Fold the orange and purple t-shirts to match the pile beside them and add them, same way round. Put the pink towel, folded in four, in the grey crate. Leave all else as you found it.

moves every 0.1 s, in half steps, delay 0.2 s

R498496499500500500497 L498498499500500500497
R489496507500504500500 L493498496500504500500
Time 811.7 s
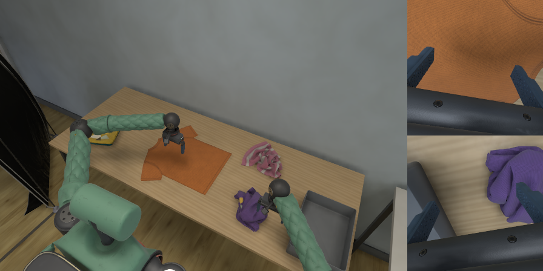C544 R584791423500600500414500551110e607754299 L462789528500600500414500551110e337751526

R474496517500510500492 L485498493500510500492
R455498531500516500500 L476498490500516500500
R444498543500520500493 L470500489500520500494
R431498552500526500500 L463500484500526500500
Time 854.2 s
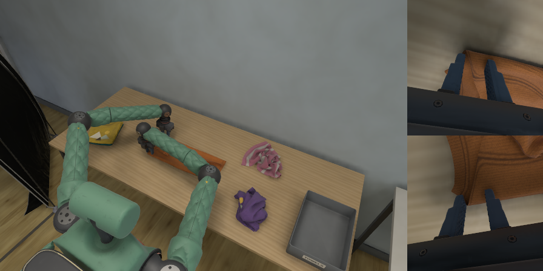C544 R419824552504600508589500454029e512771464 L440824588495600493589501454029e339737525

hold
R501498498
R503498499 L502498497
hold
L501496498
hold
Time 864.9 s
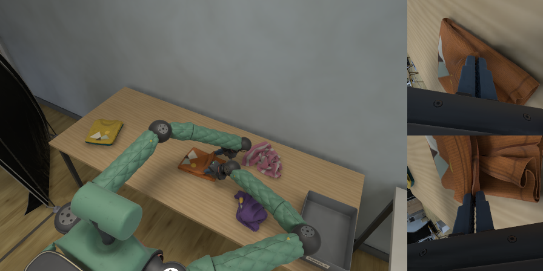C544 R508815507437566541562575475005e604757376 L524816545429565527558576470003e447731504

hold
hold
R499500497502500501500 L499502497
R502506497502500504500 L503506495501500503500
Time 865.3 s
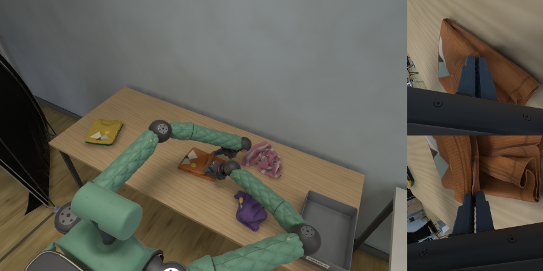C544 R508815507437566541562575475005e604757376 L524816545429565527558576470003e447731504

R506510494505500508500 L506510494502502504500
R509512494506500509500 L509512494502502504500
R509514494506500509500 L507514492502500504500
R505512496505498508500 L506512494502500504500
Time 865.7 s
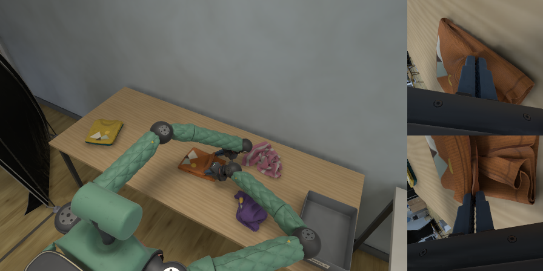C544 R509817506434562543559578477005e605760375 L525818544428563528556577470003e449733503

R502510497505498508500 L503510495
R502506497503500507500 L502506497502502501500
L499502497502500501500
hold
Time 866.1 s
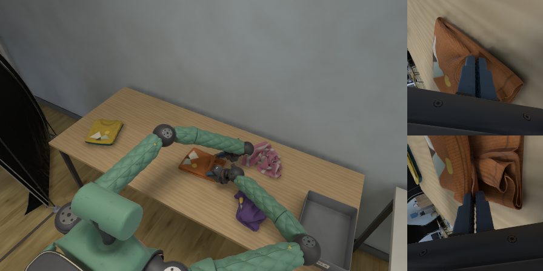C544 R511820506430557544554582480005e606767371 L527821543426561529554579471003e452736501

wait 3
R497498498
R493498500 L495498501
L493498500
hold
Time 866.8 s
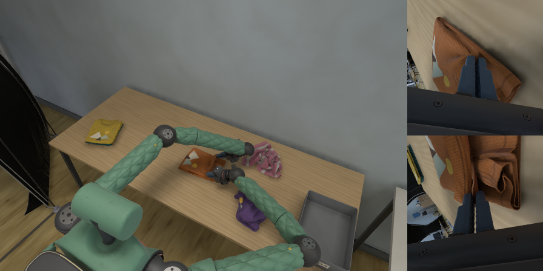C544 R511821506430556544553582480005e606769370 L527821543426561529554579472003e453737501

hold
hold
R497498498500500500510 L497496501500500500512
hold
L496498500
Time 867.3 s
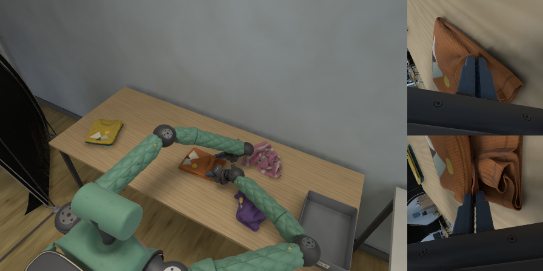C544 R511821506430556544553582480005e606768370 L527821543426561529554579472003e452737501

R497496501 L497498498
hold
hold
hold
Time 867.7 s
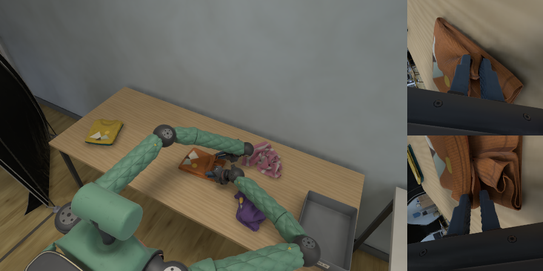C544 R511821506430556544553582480015e606769370 L527821543426561529554579472015e452737501

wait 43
R497496498501500498515 L497496498500500500515
hold
hold
R497498501
L497498501
hold
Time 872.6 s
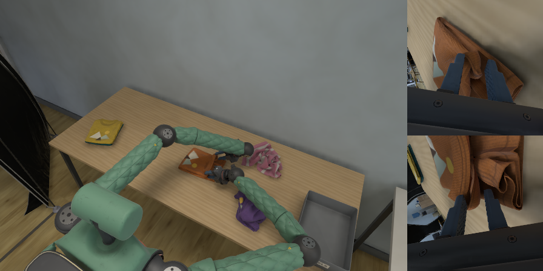C544 R510821506430556545554582481030e606768370 L527821543426560529554579472030e452737501

hold
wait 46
R503492495 L503492495
R512484488 L512484491
R526476481 L526474488e539516470
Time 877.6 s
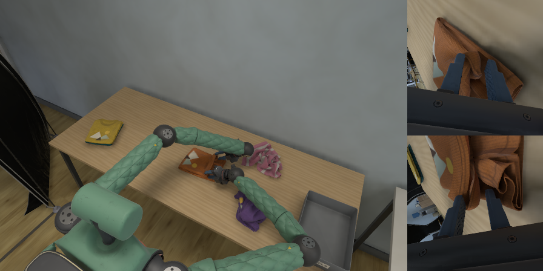C544 R511821506430556545554582481030e606768371 L527821543426560529554579472030e452737501

R533468476 L535464484
R527472479 L530468485
R512484491 L511484493
L497496501
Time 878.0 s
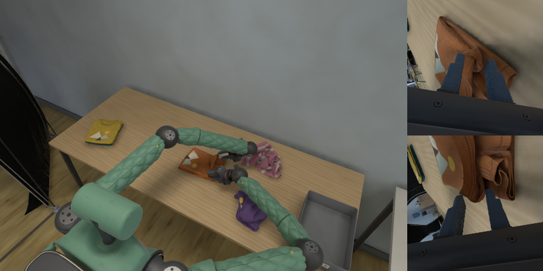C544 R516817502430556545554582481030e607767365 L532817541426561529554579472030e457736498

R496498502
hold
hold
hold
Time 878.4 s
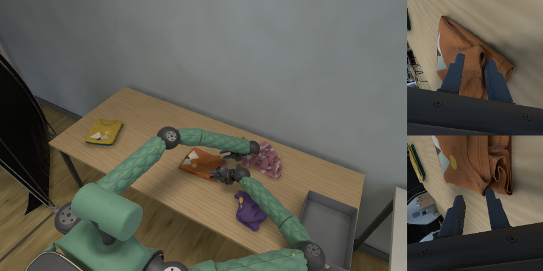C544 R517815502430556545554582481030e608767363 L534815541426561529554579471030e458736497

L497496498499500497500
R496496500497500493500 L497494498497500493500
R496492502494500487505 L494492499493500489504
R495488504491502480500e494450534 L494490499490498482500
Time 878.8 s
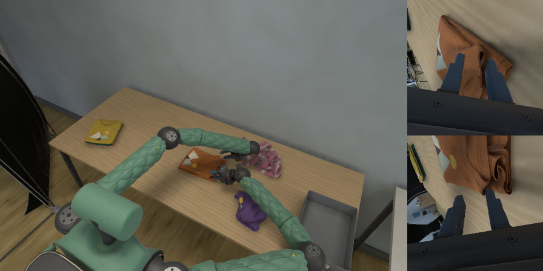C544 R518815501430556545554582481030e608767363 L534815540426561529554579471030e458736497

R495490504488502474504 L492490498487498476506
R494488506486502468500 L491490495484498472500
R494492506486504466504 L490492497484498469505e461500530
R491494506484504465500 L493496496484498469500
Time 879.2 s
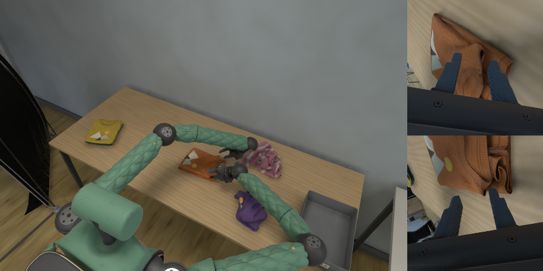C544 R517814502439567541563573475039e607756368 L534814540434571524563570467039e451733501

R490494508484502465505 L492494498482498468505
R491498511484502465500 L488498497481496470500
R491502511484504465506 L487500499483496471505
R487506513484504465500 L485508498483498471500e445526532
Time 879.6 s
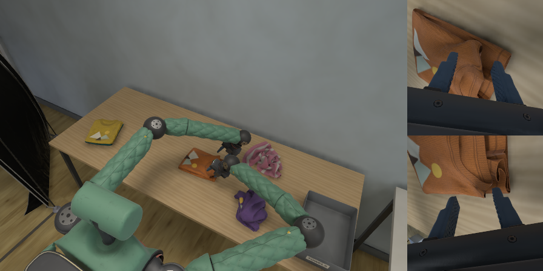C544 R516813504458584534578553467048e602740379 L533813539451586514577550460049e438730509

R485512514484502465504 L484514500483498471504e446530531
R486516512486502468500 L483516501485498475500e450536528
R487518511488502474500 L483518501486498477500e459538525
R489514510491502480500 L486514501490498482500
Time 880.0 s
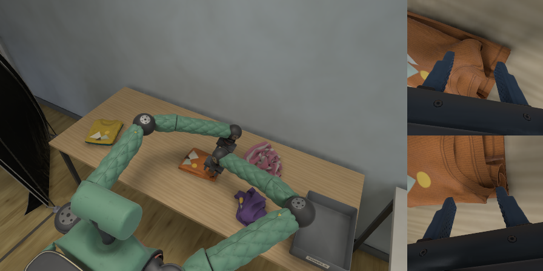C544 R514815507481595525588528461058e594728393 L530815539470595502586528457058e424732517

R491510506493502484500 L490510501494498487500
R493502503
R496500500499500497503 L497500498498500496503
R499498497
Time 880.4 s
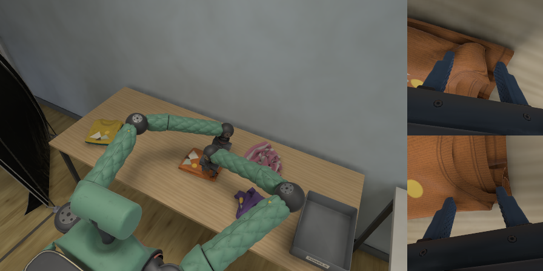C544 R512819509497598518590511458058e586722403 L527819540483598494589513456058e414735521

L497498498500500500500
hold
hold
hold
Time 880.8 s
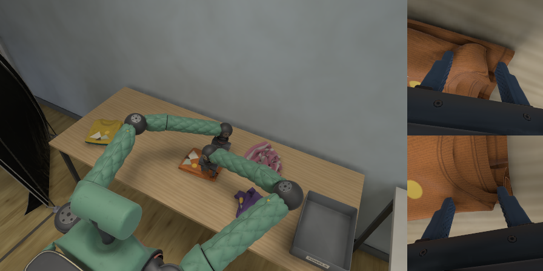C544 R512819509498598517590509458061e585722404 L527819540485599493589511456061e413736522

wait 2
R498502499 L498500499
R498506499498500499500 L497506498
R497512501 L498512496498500499500
R497514501499500497497 L496516495498500499497
R498516499 L496516495
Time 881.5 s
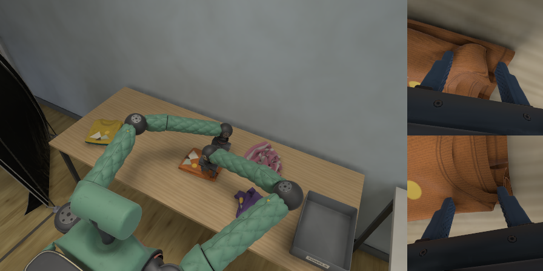C544 R512820509498599517590509458061e585723405 L527820540484599493589511456061e413737522

R498514499e492512516 L496514495
R498510499e492512516 L498510496
R497504501499500497500 L497506498
R498502499 L498502499
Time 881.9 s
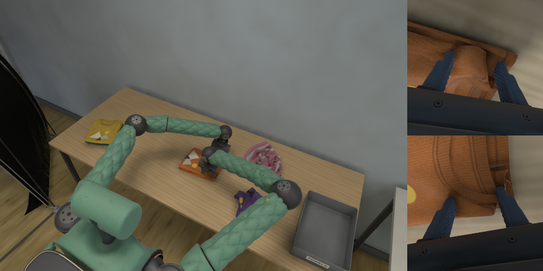C544 R512824509499599516590508458058e585724406 L527824539485599493589511456058e413739523

hold
L498498499498500499500
hold
R498498499
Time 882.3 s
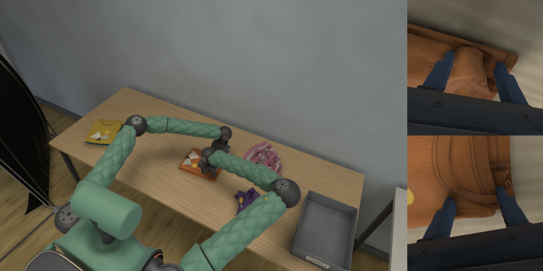C544 R512825509500599516590507458058e584723407 L527825539485599493589511456058e413740523

R498500499 L498500496
R498502499 L498502496
R497504501 L497504498
R497504501 L497504501
